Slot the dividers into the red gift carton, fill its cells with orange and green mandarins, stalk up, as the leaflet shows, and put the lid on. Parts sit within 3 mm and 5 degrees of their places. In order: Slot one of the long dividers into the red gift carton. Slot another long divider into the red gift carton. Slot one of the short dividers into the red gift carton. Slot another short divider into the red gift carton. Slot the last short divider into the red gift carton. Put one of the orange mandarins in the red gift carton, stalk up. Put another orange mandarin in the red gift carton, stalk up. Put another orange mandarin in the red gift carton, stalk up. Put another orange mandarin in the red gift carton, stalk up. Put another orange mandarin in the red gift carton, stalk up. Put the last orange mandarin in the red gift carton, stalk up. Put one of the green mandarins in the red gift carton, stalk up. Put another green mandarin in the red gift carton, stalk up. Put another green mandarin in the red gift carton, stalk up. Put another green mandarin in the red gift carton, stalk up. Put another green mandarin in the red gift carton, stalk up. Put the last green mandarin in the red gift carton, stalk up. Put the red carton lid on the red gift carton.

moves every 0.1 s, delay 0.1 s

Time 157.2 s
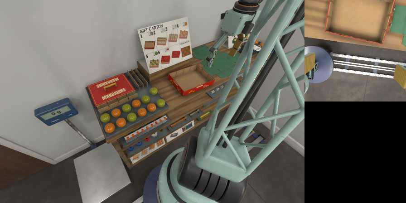C552 R596608411500600500586500551176e562447328

hold
B500500506
B500500520
B500500538
B500500552
B500500559
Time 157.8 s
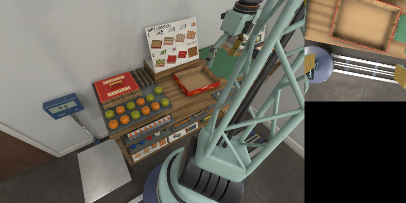C552 R596608411500600500586500551176e563447327

B500500559
B500500552
B500500538
B500500519
hold
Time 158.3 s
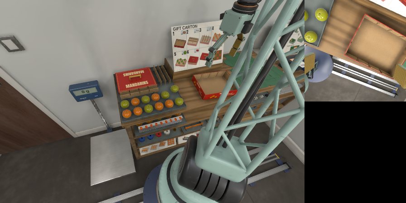C552 R596608411501600499586499551176e562447328

hold
hold
hold
R491501500500500500460
R481502499500498500460
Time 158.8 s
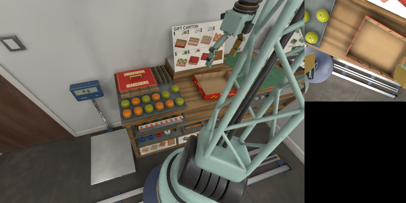C552 R596608411500600500586500551176e562447328

R467504499500494500460
R457505499500490500460
R452506498500485500460
R453505497500482501460
R453505497500481502460
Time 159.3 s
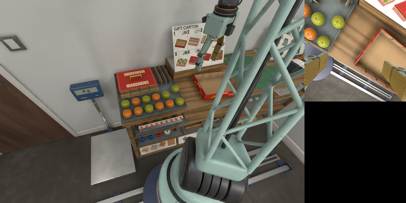C552 R576611410502600500575499566124e554446327

R453506499500481502460
R453506498500481502460
R453505498500481503460
R453505498500481503460
R454506498500481503460
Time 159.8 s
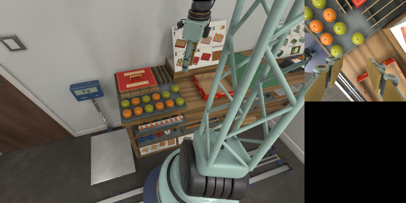C552 R550614409502600500546499589052e544445326

R454506498499481503474
R454505498499481503500
R453506499500481503500
R453507498500481503500
R453508498500481502500
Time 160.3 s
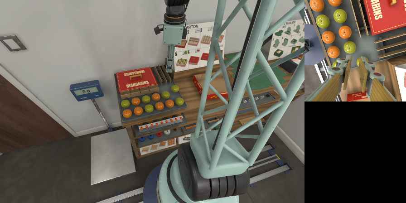C552 R524617408502600500512500599019e534446328

R453508499500481502500
R453509499499481503500
R454509498499483503500
R459509498500488503500
R465508498500492503500
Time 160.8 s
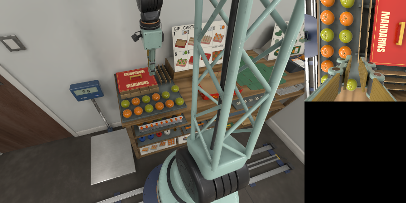C552 R499622407502600500478501598019e522448332

R476506500
R485504500
R494501500
R498500500
hold
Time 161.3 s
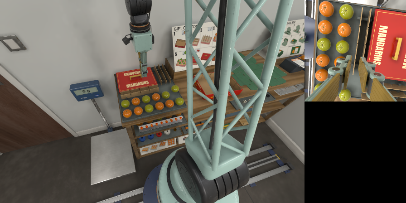C552 R489624407501600500473500596019e517450335

R500500500
R500501501
R500505500e500505500
R500513500e500513499
R500521500e500520500
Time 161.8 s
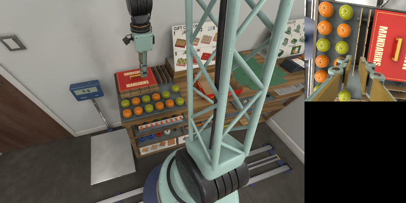C552 R489624407500600500473500596019e517449335

R500525501e499522502
R500525500e499522503
R500522500e500520501
R500519500e500519499
R500514500e502518495
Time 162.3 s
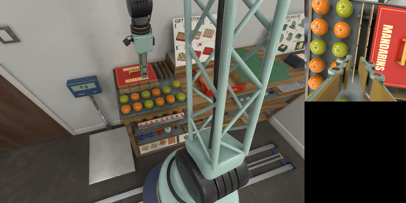C552 R489626407500600500473500596019e516450336

R500507500e502511494
hold
hold
hold
hold
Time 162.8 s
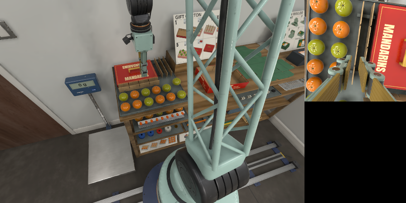C552 R489624407500600500473500596019e517450335

R497506499
R492513498
R487522498
R485527497
R487528498
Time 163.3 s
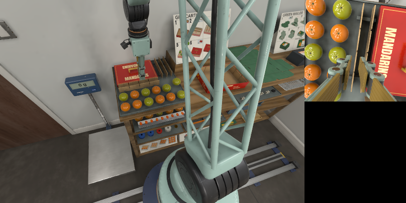C552 R485631406500600500473500596019e514452339

R491524498
R494522498
R497522499
R500517500
R501510500
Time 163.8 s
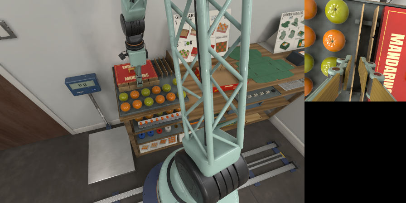C552 R482644405500600499473501596019e507458349

R500504500
R500501500
hold
hold
R500500500500500500481
hold
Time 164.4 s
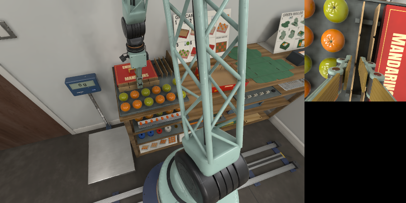C552 R482646405500600500473500596019e506460351

hold
hold
hold
hold
hold
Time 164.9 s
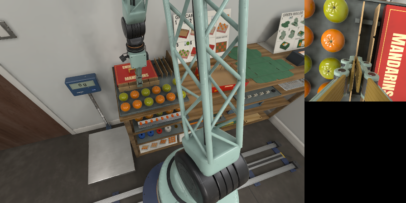C552 R482646405500600500473500596002e506460351

hold
R500492500
R500483500
R501472500
R503468501
R513469501
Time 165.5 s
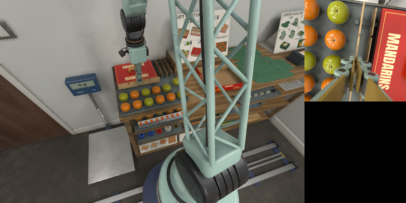C552 R482637405500600500473499596002e509456345

R524475503
R537484505
R547490506500501499500
R552496507500501498500
R553498506500501497500
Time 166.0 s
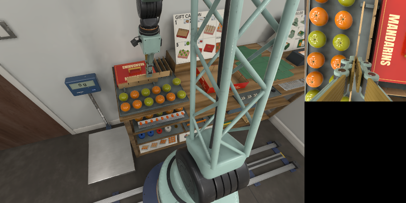C552 R500627407498600500474499597002e521450336

R553501506
R553501506500501496500
R553501506
R553501506501501496500
R554501506501502496500
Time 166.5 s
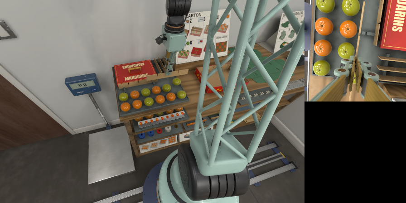C552 R529626411499600500475500597002e534449337

R554501506
R554501506
R554501506500501496500
R553501506
R554500507500501496500
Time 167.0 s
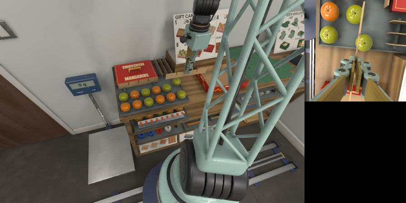C552 R558626414500600501477499597002e547450339

R554500506
R553501506500501497500
R553501506500501497500
R554501507500501496500
R554501507500501496500
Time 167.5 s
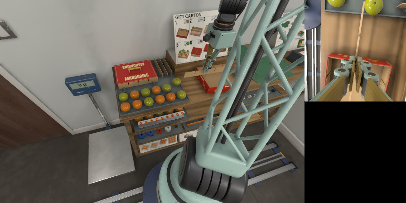C552 R587626417501600500479500598002e561453342

R554502506501501496500
R552503506501501497500
R549504506500501497500
R542508505500501497500
R532510504
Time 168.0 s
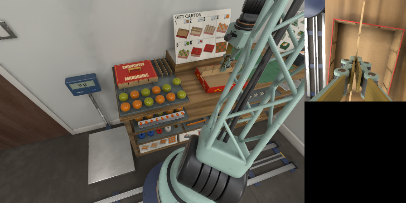C552 R615628420502600501481500598002e575457346

R519509503
R509509502
R503505501
R501502500
hold
